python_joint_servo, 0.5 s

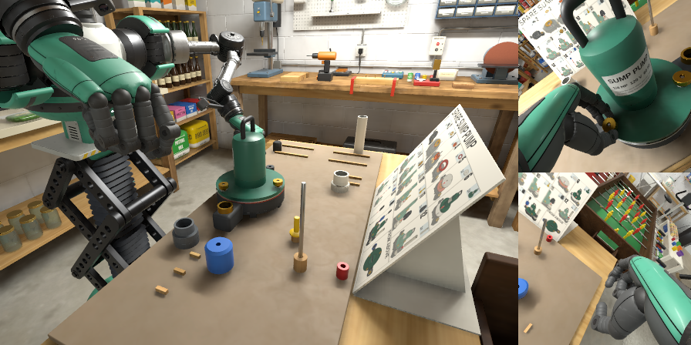R joints 86 73 -62 100 78 -75 22, 536 -359 1124, 0 1 -100, 100 7 0, 14, tips 18 26 107, 17 68 108, 7 43 74, -10 41 66, -22 39 60. L joints 95 59 -114 130 31 -55 90, 437 115 911, 7 -15 -99, -99 11 -8, 15, tips 18 -29 124, 24 -61 126, 6 -57 124, -9 -40 59, -21 -41 53. Torso joints 290. Base. Camera 793 -582 1254, -38 82 -43, 91 41 -3
right.servo_j([1.505, 1.279, -1.090, 1.744, 1.359, -1.311, 0.379])
right.gripper.move(0.014)
right.move_thumb(0.018, 0.026, 0.107)
right.move_index(0.017, 0.068, 0.108)
right.move_middle(0.007, 0.043, 0.074)
right.move_ring(-0.010, 0.041, 0.066)
right.move_little(-0.022, 0.039, 0.060)
left.servo_j([1.662, 1.035, -1.989, 2.273, 0.536, -0.959, 1.574])
left.gripper.move(0.015)
left.move_thumb(0.018, -0.029, 0.124)
left.move_index(0.024, -0.061, 0.126)
left.move_middle(0.006, -0.057, 0.124)
left.move_ring(-0.009, -0.040, 0.059)
left.move_little(-0.021, -0.041, 0.053)
torso.move(0.290)
base.move(0.000, 0.000, 0.000)

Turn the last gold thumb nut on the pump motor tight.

right.servo_j([1.502, 1.281, -1.091, 1.744, 1.359, -1.308, 0.377])
right.move_index(0.018, 0.067, 0.108)
right.move_ring(-0.010, 0.040, 0.066)
left.servo_j([1.702, 1.058, -2.027, 2.255, 0.583, -0.834, 1.448])
left.gripper.move(0.001)
left.move_thumb(0.018, -0.062, 0.111)
left.move_index(0.021, -0.042, 0.119)
left.move_middle(0.006, -0.046, 0.119)
left.move_ring(-0.010, -0.042, 0.057)
left.move_little(-0.021, -0.041, 0.051)
